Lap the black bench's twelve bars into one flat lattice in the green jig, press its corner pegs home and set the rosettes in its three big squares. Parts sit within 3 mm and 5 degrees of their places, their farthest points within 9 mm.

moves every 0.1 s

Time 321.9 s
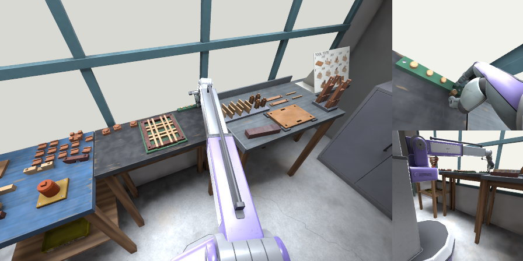C543 R503657488500600500475500597013t515525622i516570623m506536587r491531578l482533570e516608437

hold
Rt500502500
R501499499t500506500i499497500
hold
Rt500505500i500496500
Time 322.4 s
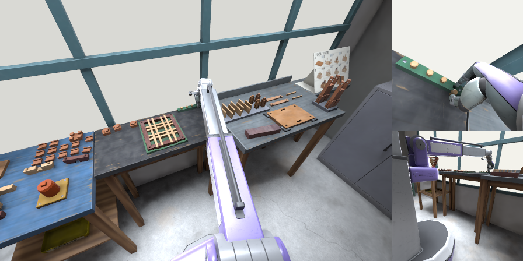C543 R503657488500600500475500597007t515530622i515567623m506536587r491531578l482533570e516609437

Rt500505500i501495500
Rt500505500i501495499
Rt500500499i501495499
Rt500499500
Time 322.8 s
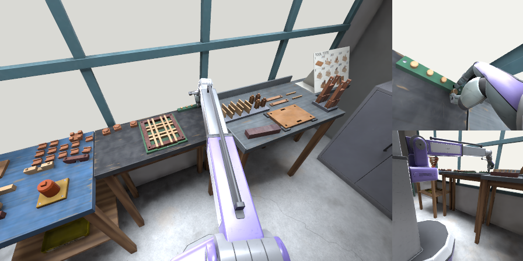C543 R503657488500600500475500597002t515532622i516562622m506536587r491531578l482533570e516609437

Ri499502501
Ri499504501
Ri499503501
Ri500498500
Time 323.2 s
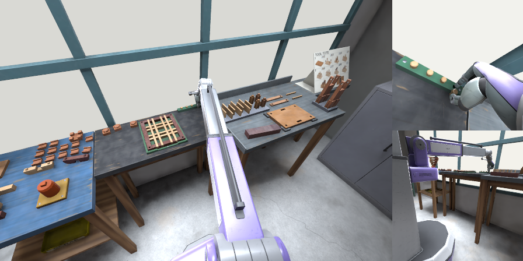C543 R503657488500600500475500597004t515531622i515565623m506536587r491531578l482533570e516609437

Ri501496499
Ri501495499
hold
Ri499504501
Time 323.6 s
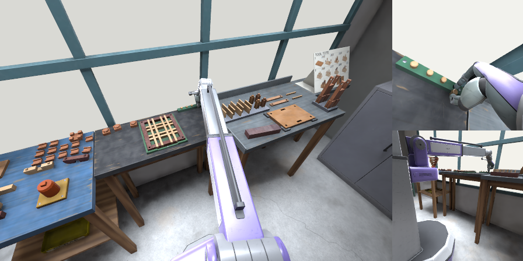C543 R503657488500600500475500597002t515531622i516560622m506536587r491531578l482533570e516609437

Ri499504501
hold
Ri500498500
Ri501496499
Ri501495499
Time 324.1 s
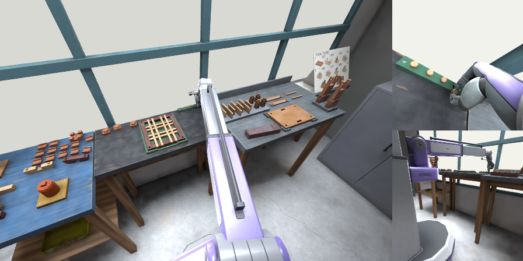C543 R503657488500600500475500597003t515531622i516562622m506536587r491531578l482533570e516609437

hold
Ri499504501
Ri499504501
hold
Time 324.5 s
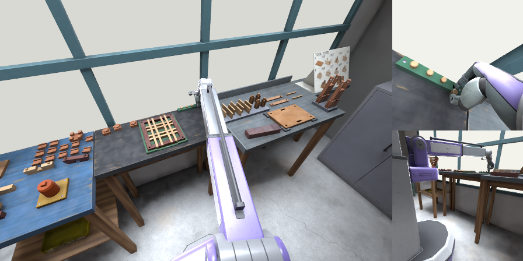C543 R503657488500600500475500597004t515531622i516563622m506536587r491531578l482533570e516609437

Ri500498500
Ri501496499
Ri501495499
hold
Ri499504501
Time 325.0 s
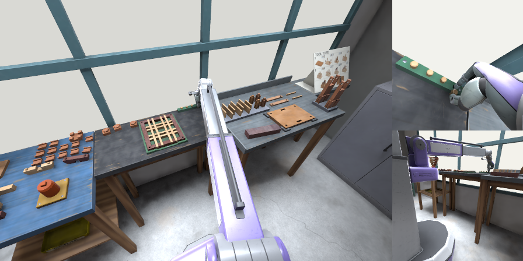C543 R503657488500600500475500597002t515531623i516559622m506536587r491531578l482533570e516609437

Rt501503499i499508501
Rt501508498i500502501m500499499r500500498l501500499
Rt501513496i501493498m500498496r500499496l501499496
Ri501491498m500498496r500499496l502499496
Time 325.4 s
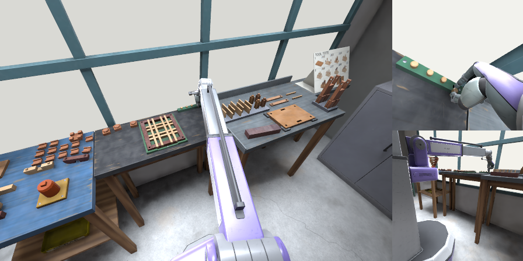C543 R503657488500600500475500597000t515536621i516562622m506535584r491531576l482532568e516609437

Rm500498496r500499496l502499496
Rm500498496r500499496l502500496
Rm500499496r500499496l501499496
Rm501499496r500499496l501499496
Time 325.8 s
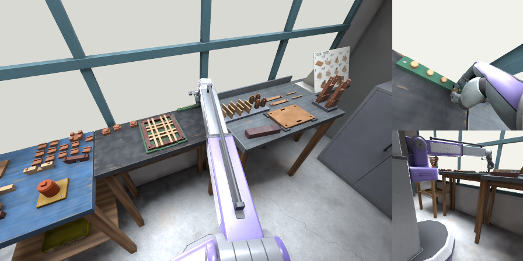C543 R503657488500600500475500597000t515536621i516562622m506533579r492529572l484531562e516609437

Rm501499496r500499496l500499496
Rm500499496r500499496
Rm500499496r500499496l500500498
Rm500499496r500499496l500501498
R500498500
R500494500m500500497r500500497
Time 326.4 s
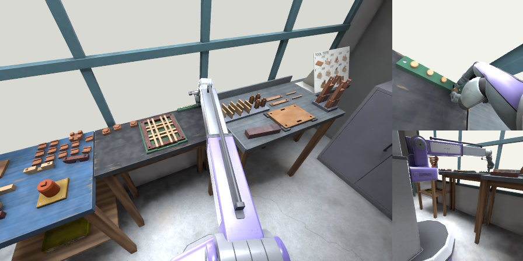C543 R503657488500600500475500597000t515536621i516561622m507532573r492528567l483531557e516609437

R500490499
R501487499t500503500i500499500m500501498r500501498
R501485499t500500501i500501501m500501500l501500502
R501484499t499493503i498511502m499503513r499503511l499501512
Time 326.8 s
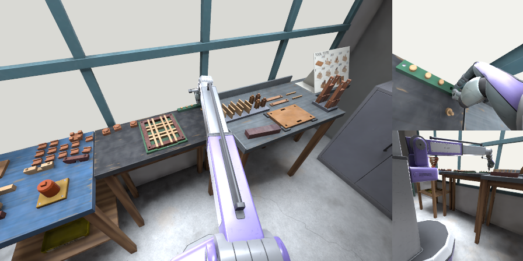C543 R503653488500600500476499597000t516542620i516558621m507532571r492529565l483531557e516605437

R500489499t499497502i499506501m499504516r499503513l499501514
Rt500501502i500501500
hold
Rt500505500i500499500
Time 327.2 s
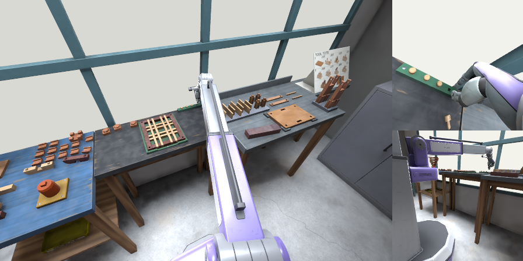C543 R503650488500600500476500597000t515540623i516562622m506536586r491532579l482532570e516603437

Ri500502500m500500501r500500499
hold
Ri500498500
Ri500496499
Ri500495499
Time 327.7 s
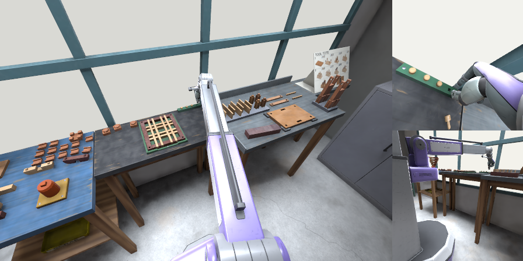C543 R503650488500600500475500597000t516541623i516560622m506537586r491532579l482532570e516603437

R501498499
R501495499i500503501
R501492498500502500500t500494499i500502500
R503493496500507500500t499491499i499504501
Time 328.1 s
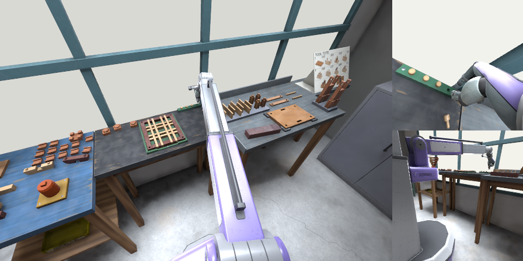C543 R503648488500600500477500597000t516538622i516561622m506537586r491532579l482532570e516601437

R505496493500514500500t499489499i499505501
R508498491500521500500
R509498489500525500500t500496500
R509498488500526500500
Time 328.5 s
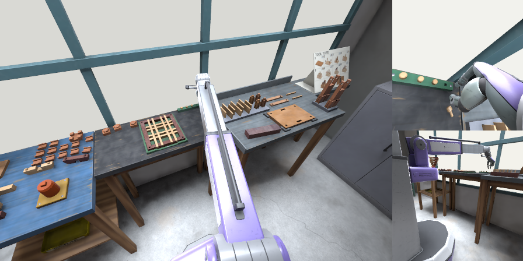C543 R506648485499600500502500600007t514529622i515566623m506536587r491532579l482532570e512601432

R509499488500527499500
R510500488500527499500
R510501489500527500500
R509505489500526500500
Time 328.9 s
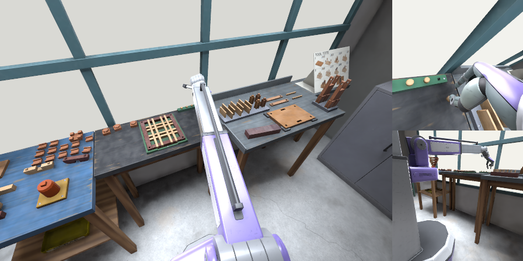C543 R510648480499600501543500590007t515529622i515566623m506536587r491532579l482532570e506601429

R508510490499522499500
R506515493499515499500
R503516496499508500500
R501510498500504500500
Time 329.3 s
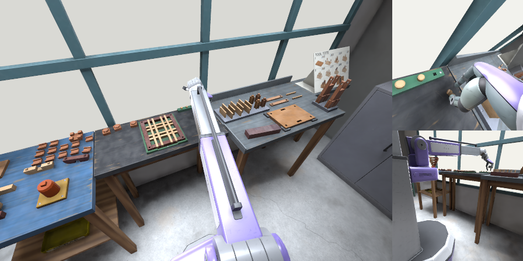C543 R512654478500600500560500580007t515529622i515566623m506536587r491532579l482532570e503606429

hold
hold
R501500499
R502503500
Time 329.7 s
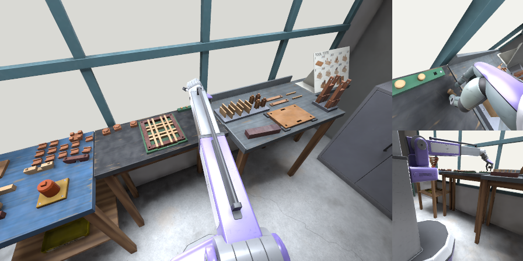C543 R512655478500600500561500580007t515529622i515566623m506536587r491532579l482532570e502607429

R502507502
R502511503
R502514502
R502513500
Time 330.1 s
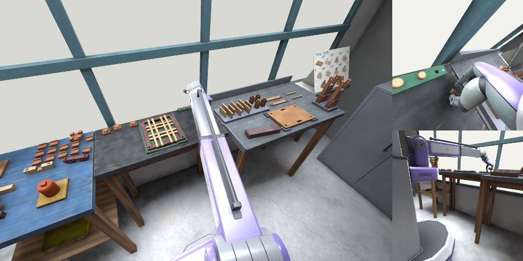C543 R513660479500600500560500580007t515529622i515566623m506536587r491532579l482532570e503611430

R501511499
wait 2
Rt500502500i500498500
Rt501505500i501495499
hold
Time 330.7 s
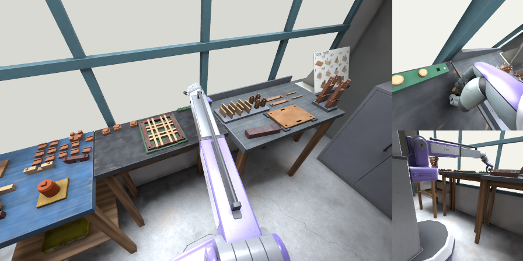C543 R513662479500600500560500580006t515530622i515565623m506536587r491532579l482532570e503613430

R501501500t500505500
Rt500505500i499502501
Rt500505500i499504501
Rt500506500i499503501
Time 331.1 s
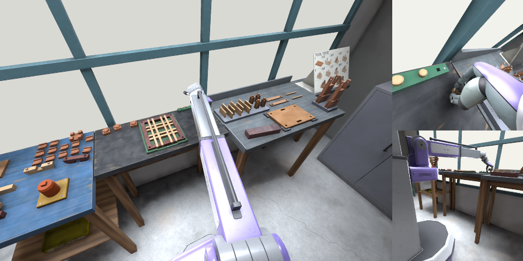C543 R513662479500600500560500580002t515533622i516562622m506536587r491532579l482532570e503613430

Rt500506500i500498500
Rt500506499i501496499
Rt500506499i501495499
Rt500505498i500497500
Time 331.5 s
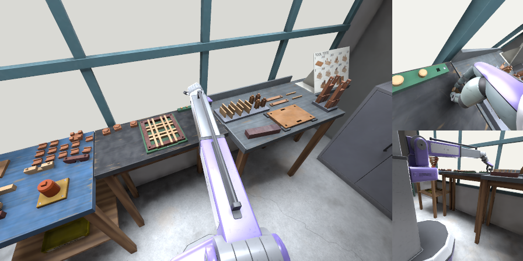C543 R513662479500600500560500580000t515536623i516563622m506536587r491532579l482532570e503613430

Rt501509496i501494499m500499497r500499497l501500498
Rt502514494i502489497m500498496r500499496l501499496
Ri502488497m500498496r500499496l502499496
Rm501498496r500499496l502499496
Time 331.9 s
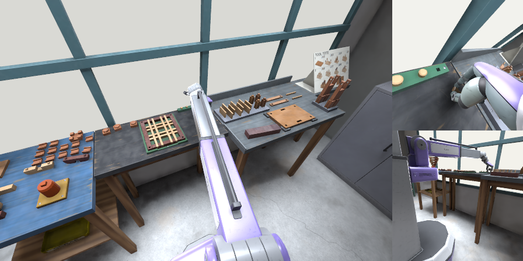C543 R513662479500600500560500580000t515538622i516562622m506535583r491531575l483531566e503613430

Rm501498496r500499496l502500496
Rm500499496r500499496l501499496
Rm500499496r500499496l501499496
Rt501511496m500499496r500499496l500499496
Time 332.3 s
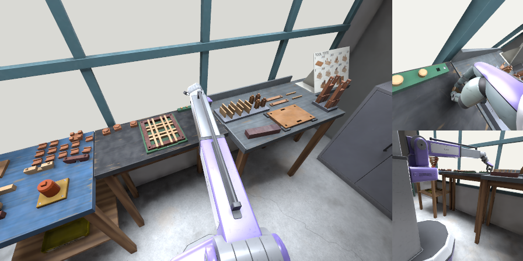C543 R513662479500600500560500580000t515538621i516562622m507533579r491530572l484530562e503613430

Rm500499496r500499496
R500496500m500499496r500499496l500501498
R500486500m500499496r500499496
R500473497500497500500t502511496m500499496r500500496l500501499
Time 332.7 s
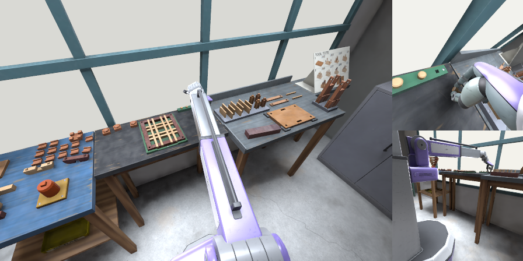C543 R513660479500600500560500580000t515538622i516562622m507532574r492528568l483530558e503611430

R499463492500491500500
R498466486500483500500m500500497r500500497l500500499
R497480482500476500500
R497492479500471500500m500501498r500500497
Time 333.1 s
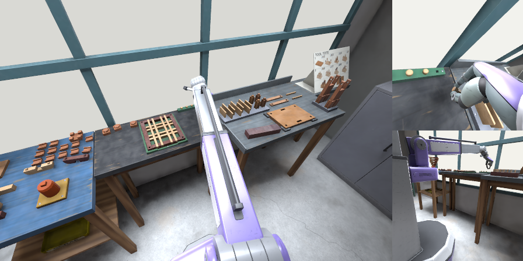C543 R512648475500600500542500591000t515538622i516562622m507532571r492528565l483531556e507601423

R497498478500471500500
R497500477500470501500
R497502478500471501500
R498511479500472501500
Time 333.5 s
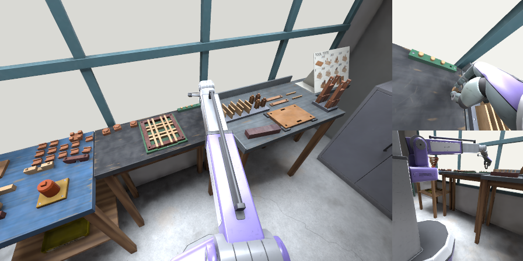C543 R510649466500600500502500600000t515538622i516562622m507533570r492528565l483531556e516602413

R497524481500475500500
R498531487500483500500
R499530493499492501500
R500521498499497501500
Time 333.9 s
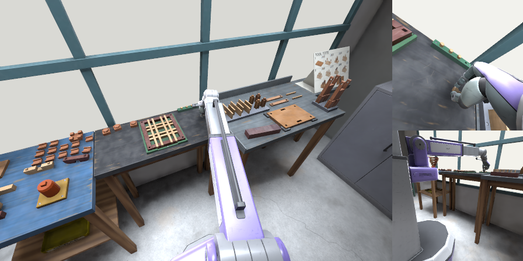C543 R509661460500600500476500597000t515538622i516562622m507533570r492528565l483531556e521611409

R501510500
R501502499
hold
hold
Rt501508497i501491498
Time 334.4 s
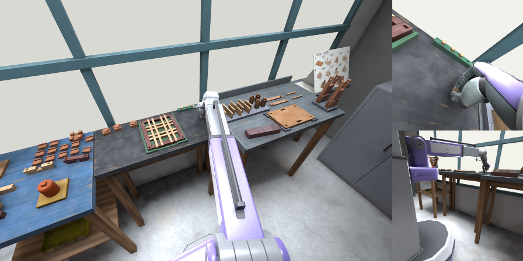C543 R509662460500600499476500597000t515538622i516562622m507533570r492528565l483531556e521613410

Rt500503499i500497499r500500499
Rt500499500i500501500r500500499
Rr499500500
Rt500499500r499500500
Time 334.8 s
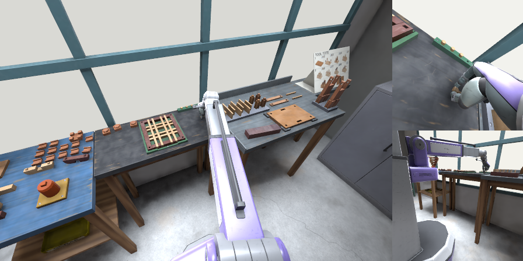C543 R509662460500600499476501597000t515537622i516564622m507533570r492528565l483531556e521613410

Rt500499500i500501500r500500499
Rt500497500i500502500r500500499
Rt500497500i500503500
Rt500497500i500502500
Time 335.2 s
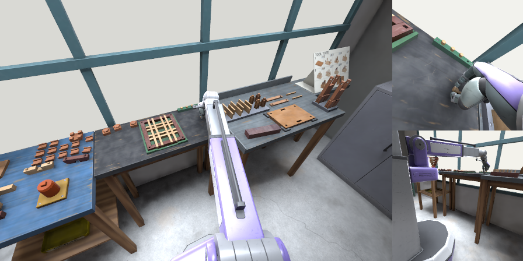C543 R509662460500600499476501597000t515535622i516566622m507533570r492528565l483531556e521613410

Ri500499500
Rt500498500
Ri500497500
Rt500499500i500497500
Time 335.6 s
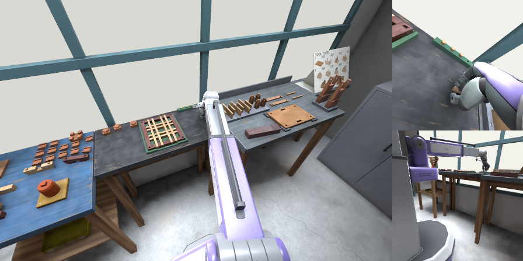C543 R509662460500600499476501597001t515533621i516565622m507533570r492528565l483531556e521613409

Rt500501500i500497500
hold
R500495500
R500488500i500499500
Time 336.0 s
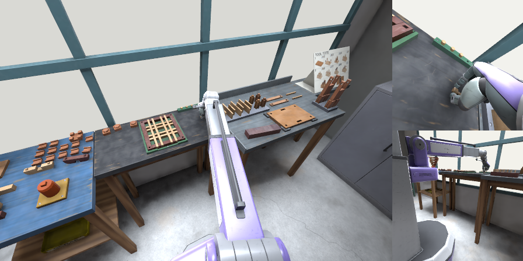C543 R509662460500600499476501597000t515533621i516562622m507533570r492528565l483531556e521613410

R504481501
R512477503
R518478504
R519485504
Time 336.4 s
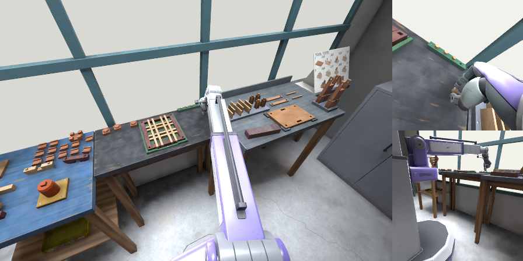C543 R513654462500600499476501597000t515533622i516562622m507533570r492528565l483531556e525606411

R514492503
R507496502
hold
hold
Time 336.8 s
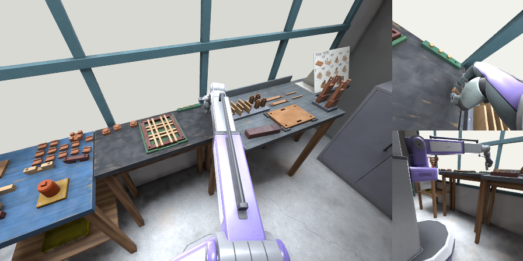C543 R516652463500600499476501597000t515533622i516562622m507533570r492528565l483531556e528604412

hold
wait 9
R500492499
R499486499501500498500t500504500i500496499
R494488497503500491500t500502500i500499500
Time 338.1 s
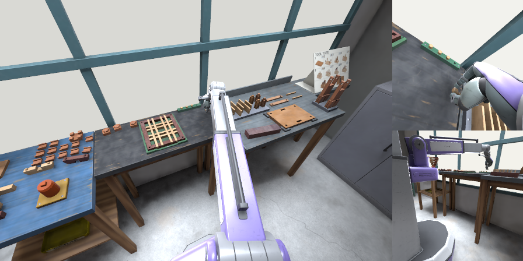C543 R516650463500600500476500597000t515533622i516562622m507533570r492528565l483531556e527602412

R488495495504501483500i500499500
R483499493506501476500
R481500492507500473500
R479501492507500471500i500498500
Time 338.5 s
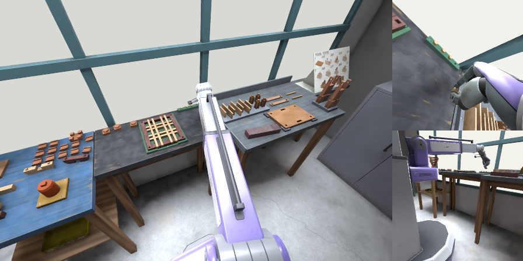C543 R511648461530595507476500597000t515534622i516562622m507533570r492528565l483531556e510602406

R479503492507500471500t501502499
R481510492507500473500
R483516493506500476500i501498499
R489521495504500483500
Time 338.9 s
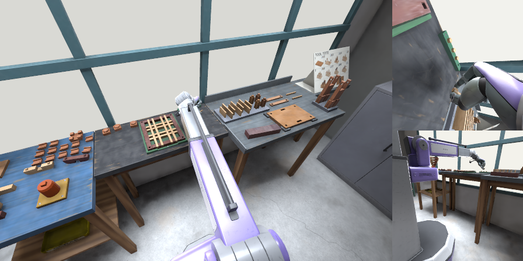C543 R505651458560579514477500597000t516534622i516561622m507533570r492528565l483531556e490612400

R494522498502499490500t500503499
R499514499i500497500
hold
hold
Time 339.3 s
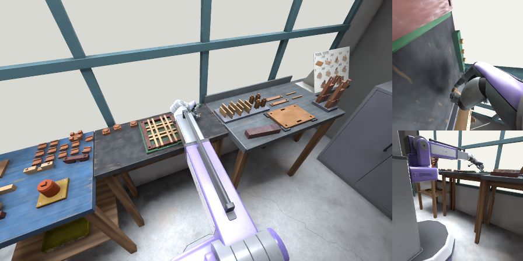C543 R503657458569570517476500597000t515534621i516561622m507533570r492528565l483531556e486620399

Rt500503500
hold
hold
hold
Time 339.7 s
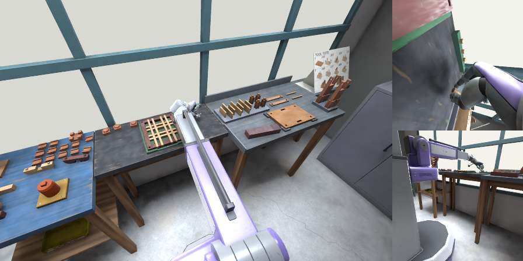C543 R503657458569570517476500597000t515534622i516561622m507533570r492528565l483531556e486619399

Rt500504499i500497499
hold
hold
hold
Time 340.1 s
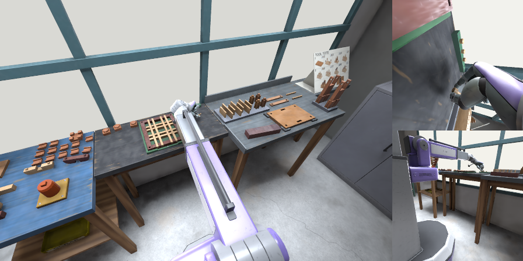C543 R503657458569570517476500597000t515534622i516561622m507533570r492528565l483531556e486619399

Rt501504498
hold
hold
Ri501496500
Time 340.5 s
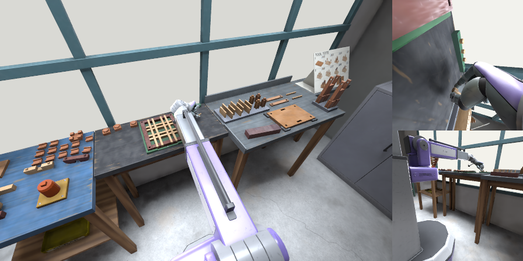C543 R503657458569570517476500597000t515535621i516561622m507533570r492528565l483531556e486619399

Rt500504499
R502501500
R504504502501500500500i501495499
R507507504
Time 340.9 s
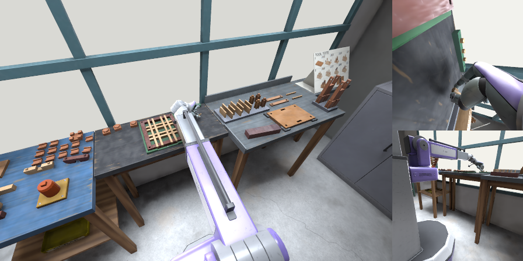C543 R504658458569570517476500597000t515535622i517561622m507533570r492528565l483531556e487620399

R510509504
R511510504i500496499
R510508502
R507505501
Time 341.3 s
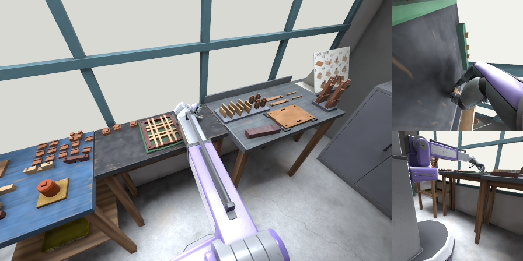C543 R508662460569570517476500597000t515534622i516561622m507533570r492528565l483531556e490624401

hold
hold
Rt501503499i500499500m499504517r500503513l499502515
Rt501506498i500496499m500503515r500503511l499502513
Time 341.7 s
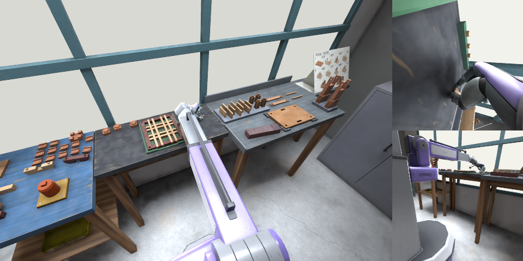C543 R508663460569570518476499597000t515535622i516561622m507533573r492529568l483530559e490624401

Rt501510497i501491498m500501508r500501505l500501507
Rt502511496i502489497m500499496r500499496l501500496
Ri502489497m500498496r500499496l502500496
Rt502511497i502488497m500499496r500499496l502500496
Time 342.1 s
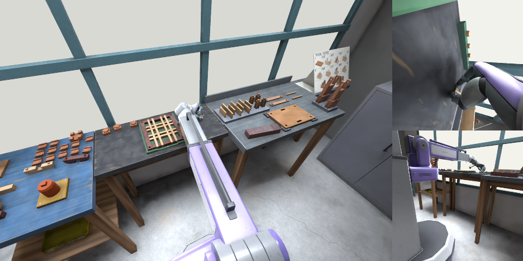C543 R508663460569570518476499597000t514536621i516561622m506534579r492530572l483531563e490624401

Rm500499496r500499496l501500496
Rm500499496r500499496
Rt502512496i501489497m500499496r500499496l500500496
Rm500499496r500499496
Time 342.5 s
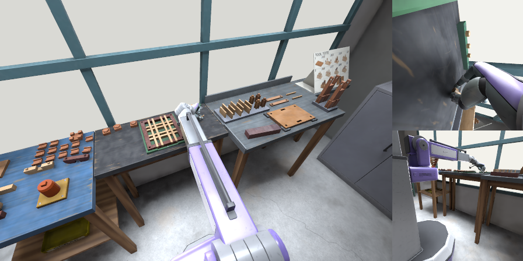C543 R508663460569570518476499597000t514535622i516560622m507533575r492528568l483531559e490624401

R501497500
R501490500m500500497r500500497
R501481500
R501471499
